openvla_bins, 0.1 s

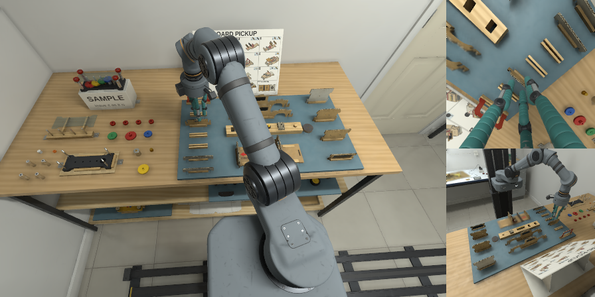R -102 -147 905, 1 55 83, 0 83 -55, 28. Base. Camera 775, 0 -54 -84

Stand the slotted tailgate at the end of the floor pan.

125 129 132 128 126 125 56 128 128 128
